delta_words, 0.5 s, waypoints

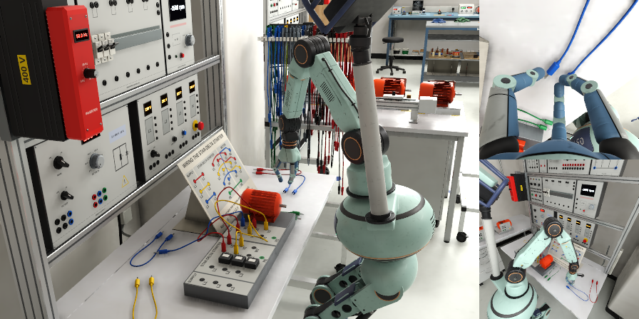R 184 824 1887, 0 100 0, 95 0 -31, 19, tips 0 -34 147, 7 4 147, -9 5 147. Base. Camera 881, -1 36 93, 100 3 0

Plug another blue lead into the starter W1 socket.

R right 4 down 30 away 10 tipaway 0 close 1t500500500i500500500m500500500 B499500500
